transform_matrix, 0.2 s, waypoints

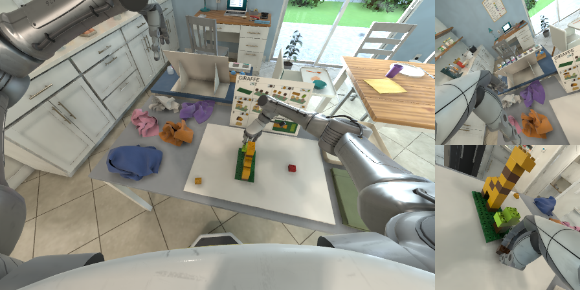R 642 -228 31, 0 0 -100, -45 89 0, 14, tips 16 36 134, 26 66 135, 7 66 135, -11 44 71. L 688 141 515, 0 0 -100, -100 0 0, 104, tips 9 10 133, 25 -112 135, 6 -113 135, -11 -113 131. Base. Camera 131 -5 725, 59 -4 -81, -6 -100 0
right matrix: -0.891 -0.455 0.002 0.642 -0.455 0.891 -0.004 -0.228 0.000 -0.005 -1.000 0.031; gripper: 0.014; thumb: 0.016 0.036 0.134; index: 0.026 0.066 0.135; middle: 0.007 0.066 0.135; ring: -0.011 0.044 0.071
left matrix: 0.000 -1.000 -0.002 0.688 -1.000 0.000 0.001 0.141 -0.001 0.002 -1.000 0.515; gripper: 0.104; thumb: 0.009 0.010 0.133; index: 0.025 -0.112 0.135; middle: 0.006 -0.113 0.135; ring: -0.011 -0.113 0.131
base: 0.000 0.000 0.000

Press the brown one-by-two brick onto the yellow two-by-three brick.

right matrix: -0.891 -0.455 0.003 0.642 -0.455 0.891 -0.004 -0.228 0.000 -0.005 -1.000 0.032; gripper: 0.000; thumb: 0.017 0.039 0.134; index: 0.026 0.062 0.135; middle: 0.007 0.064 0.135
